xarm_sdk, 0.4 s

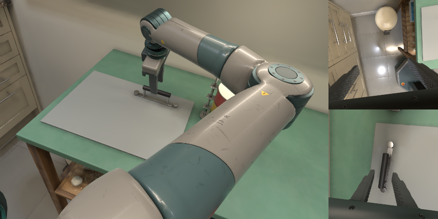R 710 -150 93, 31 0 -95, -95 0 -31, 45. L 587 405 329, 0 0 -100, 0 -100 0, 128. Base. Camera 82 -320 584, 72 15 -68, 31 -94 13
right.set_servo_cartesian([710.1, -150.2, 93.4, -161.9, 0.2, -89.9])
right.set_gripper_position(302)
left.set_servo_cartesian([586.6, 404.5, 329.5, 179.9, 0.1, 0.0])
left.set_gripper_position(850)
base.move(0.0, 0.0, 0.0)

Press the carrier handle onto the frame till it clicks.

right.set_servo_cartesian([715.7, -150.3, 77.5, -161.9, 0.2, -89.9])
left.set_servo_cartesian([586.7, 404.4, 329.4, 179.9, 0.1, 0.0])
